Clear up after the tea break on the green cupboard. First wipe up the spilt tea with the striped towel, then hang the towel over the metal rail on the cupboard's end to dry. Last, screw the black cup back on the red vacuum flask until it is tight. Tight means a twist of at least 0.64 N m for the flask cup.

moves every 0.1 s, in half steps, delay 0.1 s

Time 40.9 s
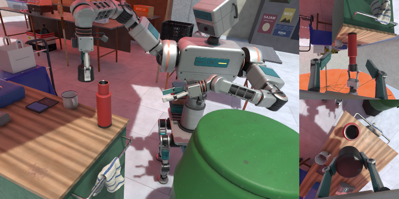C530 R433593460498600499543500410070e463533540 L526620468405531501494484402112e672613470

L440542497527490531500
L466524499515494518500
L483512500
hold
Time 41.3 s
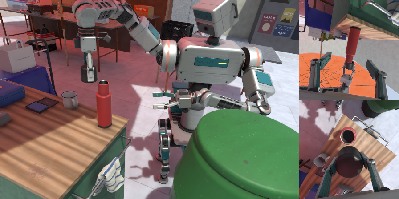C530 R437592458499600499542500409070e464532538 L516627468401514499501500400112e663634478

hold
hold
R517502507497492503500
R537504515492482507500
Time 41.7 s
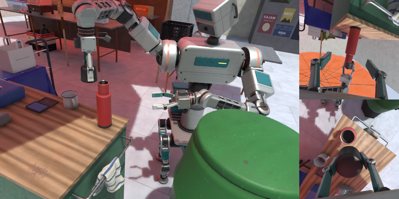C530 R437592458499600499542500409070e464532538 L516627468401513499501500400112e663636479

R558504522489472512500
R566502526487468513500
R561506524487472513500
R549508519489476512500
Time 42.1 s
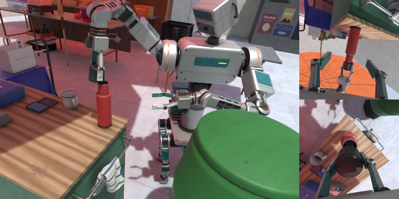C530 R446593461492599492556498417070e463532548 L516627468401513499501500400112e663636479

R537508515491482510500
R529508511492486509500
R519506506496492506500
hold
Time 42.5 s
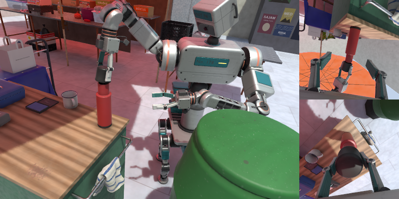C530 R453595464487598485565497424070e462533558 L516627468401513499501500400112e663636479

R503500501500498500500
hold
hold
hold
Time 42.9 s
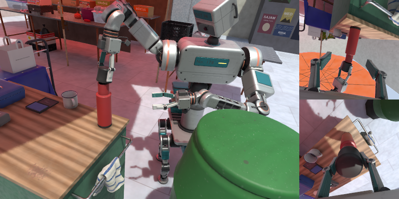C530 R454595464487598485566497425070e462533559 L516627468401513499501500400112e663636479

R499504498
R499506498498500501500
R499510498
R500510500
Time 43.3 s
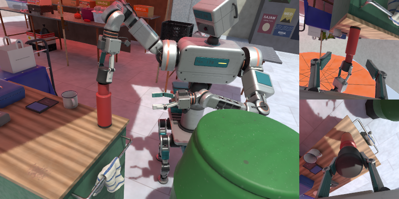C530 R453596464487598484566497425070e461533559 L516627468401513499501500400112e663636479

R497508499
R496506495
R496504493
R496504493
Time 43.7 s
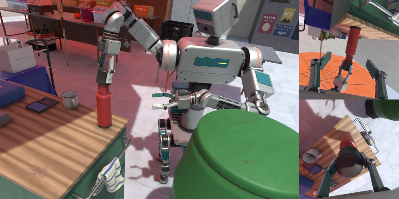C530 R453597464487598484566497425070e461534559 L516627468401513499501500400112e663636479

R497506497504500499500
R497508497507500496500
R499512496512500492500
R499512496514500487500
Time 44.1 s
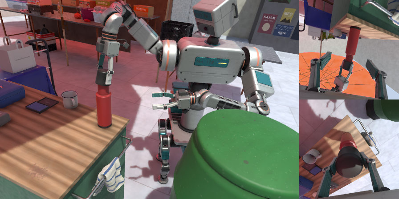C530 R452598463488598487566498425070e461534557 L516627468401513499501500400112e663636479

R497512499516500486500
R497510499516500486500
R499510498513500489500
R499510498510500492500
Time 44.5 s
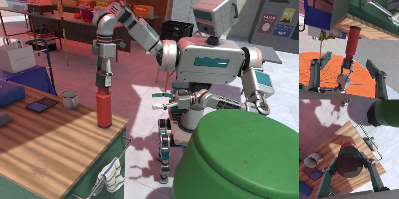C530 R452600463497600496566499425070e461534550 L516627468401513499501500400112e663636479

R500512500505502496500
R500514500
R500514500499504498500
R500514500
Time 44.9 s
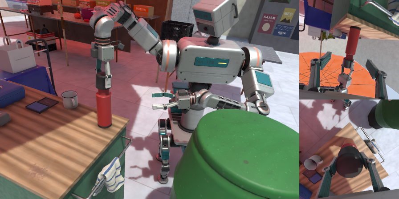C530 R452602462499600500565500424070e461534547 L516627468401513499501500400112e663636479

R500514500500504500500
R500514500
R500512500500504500500
R500512500
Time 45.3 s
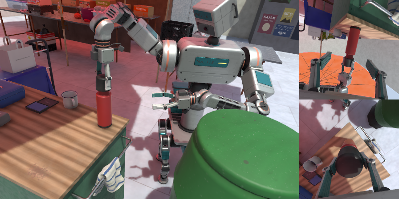C530 R452605462499600500564500423070e460535547 L516627468401513499501500400112e663636479

R500514500500504500500
R500514500
R500514500500504500500
R500514500
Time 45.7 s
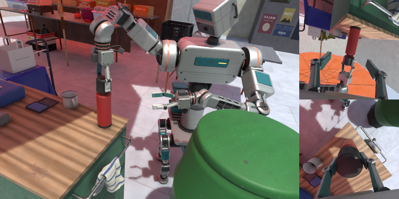C530 R452607462499600500562500422070e459536547 L516627468401513499501500400112e663636479

R500514500
R500514500500502500500
R500512500
R500512500
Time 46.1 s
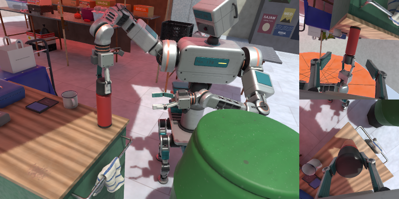C530 R452610462500600500561500421070e458537547 L516627468401513499501500400112e663636479

R500500500500500500500
hold
hold
hold
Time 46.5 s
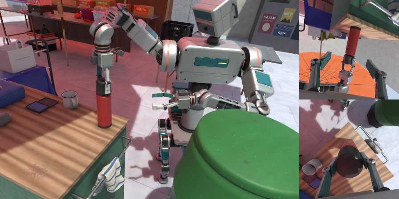C530 R452610462500600500561500421070e459537546 L516627468401513499501500400112e663636479

hold
hold
R500500500500504500500
R500506500500532500500
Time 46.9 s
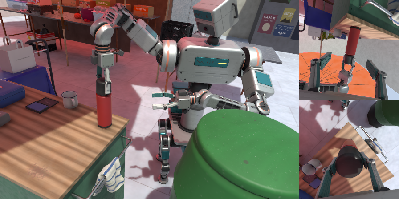C530 R452610462500600500561500421070e459537546 L516627468401513499501500400112e663636479

R500510500500564500500
R500514500500590500500
R500516500500600500500
R500518500500604500500
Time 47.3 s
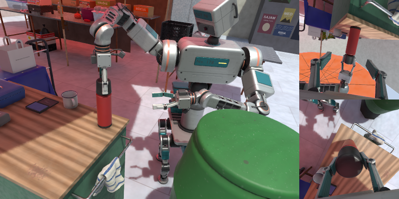C530 R452610462500600500527500404070e459536546 L516627468401513499501500400112e663636479

R498520501500604500500
R498520501500604500500
R498518501500604500500
R500518500500604500500
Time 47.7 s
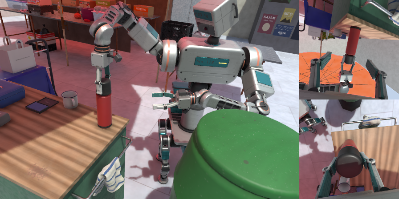C530 R452610462500600500465500406070e460535545 L516627468401513499501500400112e663636479

R498520501500604500500
R498520501500604500500
R498520501500604500500
R498518501500604500500
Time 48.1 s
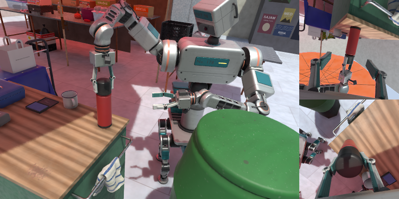C530 R452610462500600500417500444070e462533545 L516627468401513499501500400112e663636479

R498518501502604499500
R498520501501604497500
R498520501501604497500
R498520501501604497500
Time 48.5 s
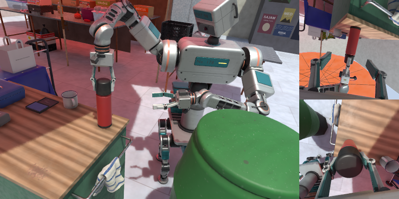C530 R452610462500600500400500504070e464531544 L516627468401513499501500400112e663636479

R498520501499604498500
R498520501499604498500
R498520501500604500500
R498522501502604499500
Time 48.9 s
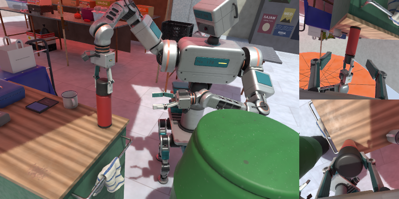C530 R452610462500600500421500562070e467528543 L516627468401513499501500400112e663636479

R498522501502604499500
R498520501502604499500
R498520501502604499500
R498520501502604499500
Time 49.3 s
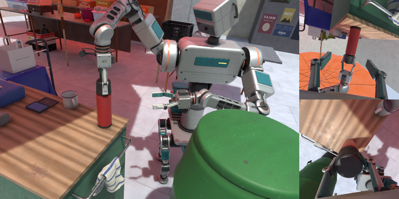C530 R452610462500600500473500596070e471525542 L516627468401513499501500400112e663636479

R498520501500604500500
R498520501500604500500
R498520501499604498500
R498520501499604498500
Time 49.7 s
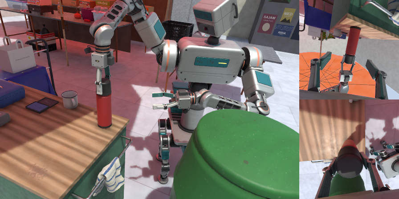C530 R452610462500600500534500594070e476521539 L516627468401513499501500400112e663636479

R498520501499604498500
R498520501499604498500
R498520501500604500500
R498520501502604499500
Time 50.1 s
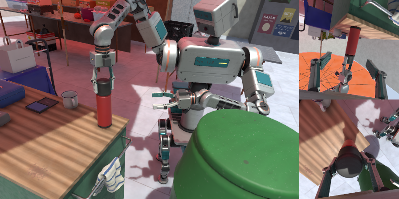C530 R452610462500600500583500556070e480519537 L516627468401513499501500400112e663636479

R498520501502596499500
R498518501502566499500
hold
hold
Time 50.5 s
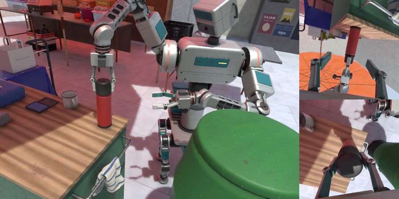C530 R452611462500600500600500509070e480519537 L516627468401513499501500400112e663636479

hold
R498516501e484510503
R498502501e479512512
R498486501e476514517
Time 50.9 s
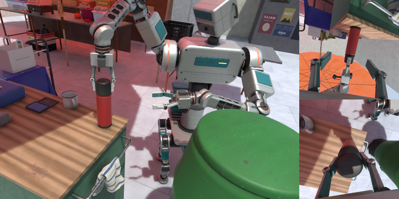C530 R452611462500600500600500507070e479519537 L516627468401513499501500400112e663636479

R498474501e482510515
R500466500e487506511
R502470499
hold
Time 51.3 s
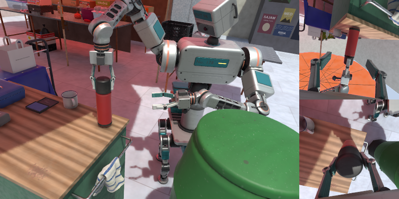C530 R452607462500600501600500507070e476522540 L516627468401513499501500400112e663636479

R500488500
hold
hold
hold
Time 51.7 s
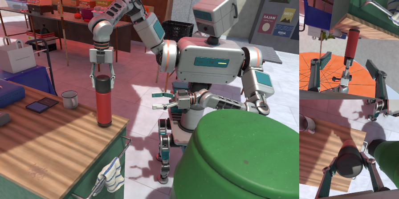C530 R452606462500600501600500507070e476521541 L516627468401513499501500400112e663636479

hold
hold
Le505482490
Le508462480
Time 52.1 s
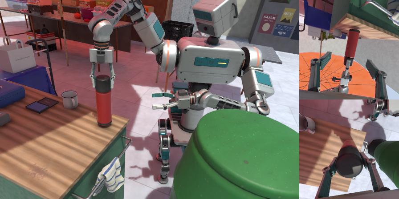C530 R452606462500600501600500507070e476521541 L516627468401513499501500400112e663636479

Le511450475
Le509448476
R507494502500494500500e494504506 L503500501e509460482
R518490502498484501500e482510517 L505500502e507478489
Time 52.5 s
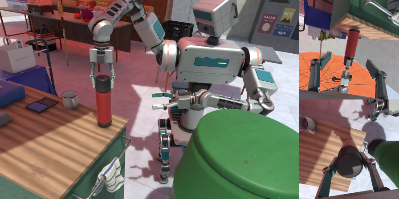C530 R452606462500600501600500507070e476521541 L516627468401513499501500400112e664629476

R530490502498470501500e470520525
R542492505497456499500e459530529 L503500503
R553494505499442498500e448540528
R560496507499432498500e445546525
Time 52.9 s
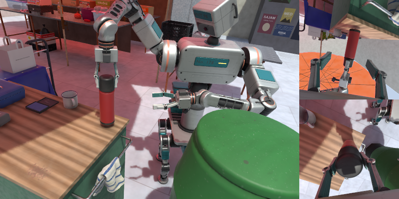C530 R457605463499600500596501527070e472524544 L516627468401513499501500400112e665626474

R564494508499426498500e460536518
R564494508499422498500
R566494507499422498500
R566494507500422500500
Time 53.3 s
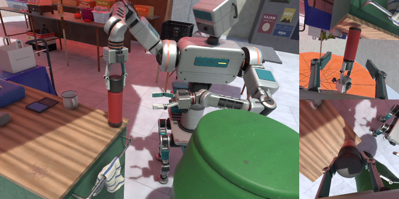C530 R468605464500600500575500566070e464530548 L516627468401513499501500400112e665626474

R566494509500424500500
R566494509500424500500
R566496507500424500500
R564496508500422500500
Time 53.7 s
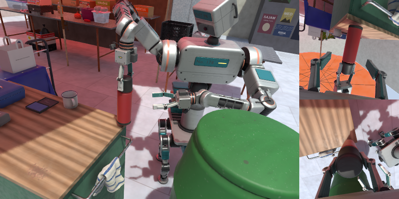C530 R479605465500600500537500593070e464530548 L516627468401513499501500400112e665626474

R564494508500422500500 L492500501
R565494510501424497500 L475504500
R560494509501430497500 L458506500
R553496507502436499500 L445508500
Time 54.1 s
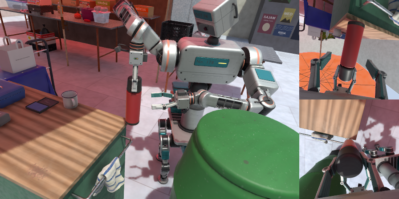C530 R491605467500600500490500599070e465530547 L514627468401513499501500400112e664626475

R542494505500448500500 L441508499
R533494504500462500500 L440508497
R520494504499478498500 L444508498
L451508498500500500500e451468504
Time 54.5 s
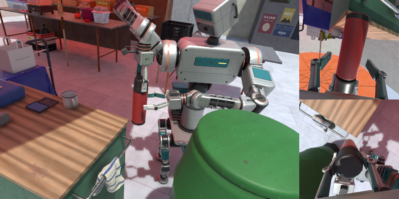C530 R498605467500600500461500592070e465530545 L504629468401513499501500400112e654623476

L466506499
L482502498
R502496499501500502500
R502496499
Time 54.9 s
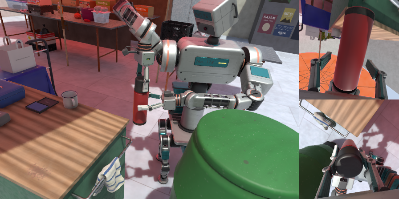C530 R498605468501600500458500591070e465530545 L498630468401513499501500400112e647619476

hold
hold
hold
hold
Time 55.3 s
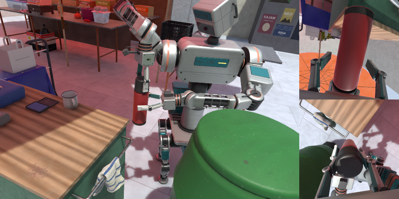C530 R498605467500600500458500591070e465529544 L498630467401513499501500400112e647618476

R501494502
R501492502
hold
hold
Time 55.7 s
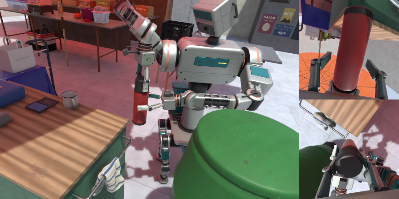C530 R498605468500600500458500591070e465530544 L498630467401513499501500400112e647618476

hold
L501500502500500500460
L501500502500500500460
L501500502500500500460
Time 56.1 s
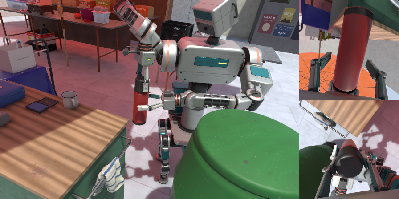C530 R498605468500600500458500591070e465529544 L498630468401513499501500400112e647619476

hold
L500500500500500500460
R502494499498500501500 L499498503500500500460
L501498502500500500460
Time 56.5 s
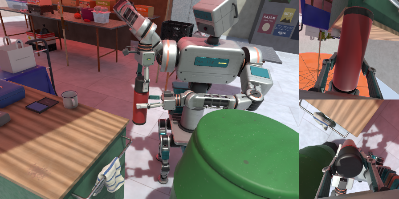C530 R498605468500600501458500591070e466529544 L498630467401513499501500400072e647619476

L501498502500500500460
hold
R500496500
hold
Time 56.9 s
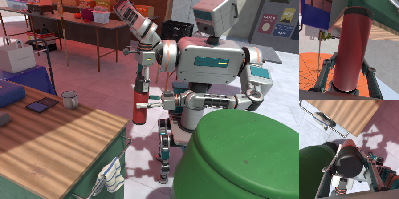C530 R499605468500600500458499591070e466529544 L498630467401513499501500400071e647619476

hold
hold
hold
R500494500498534501500
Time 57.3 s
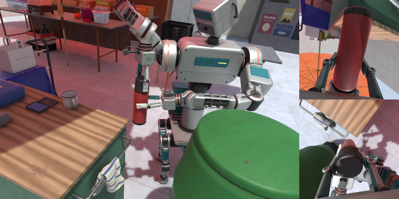C530 R499605468500600500458500591070e466529544 L498630467401513499501500400071e647619476

R500496500498566501500e499502503
R502496499498590501500e489514498
R502496499498594501500
R500496500497588499500
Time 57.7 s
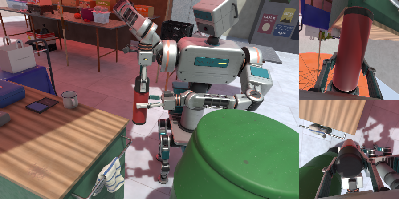C530 R499605468500600500495500600070e465530544 L498630468401513499501500400071e647619476

R500494500497576499500
R503494501498562501500
R502496499500552500500
R502496499500542500500
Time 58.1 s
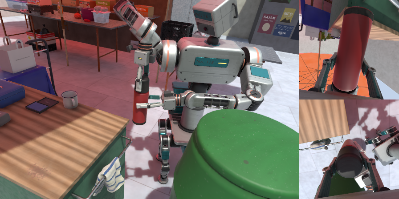C530 R499605468500600500540500592070e466529545 L498630468401513499501500400071e647619476

R500496500497534499500
R501494502497526499500e492508501
R500496500498522501500
R502496499500520500500e484516495
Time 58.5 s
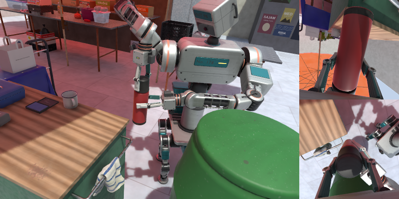C530 R499605468500600500557500582070e467529545 L498630468401513499501500400071e647619476

R502496499500518500500
R500494500497518499500
R500496500497518499500
R502496499497518499500
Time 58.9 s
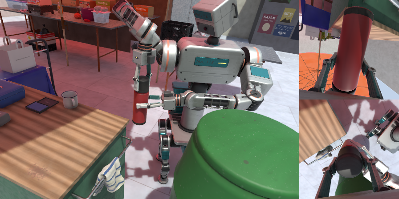C530 R499605468500600500566500575070e465530544 L498630468401514499501500400071e647619476

R502496499498518501500
R502494499498520501500
R499494498497522499500
R500494500500500500500 L499500503500500500500
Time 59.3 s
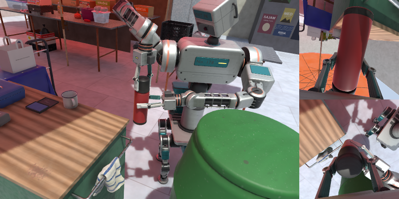C530 R499606468500600500571500571071e465530544 L499630468401514501499498400071e647614475

L493498511514498504500
hold
R503496497
hold
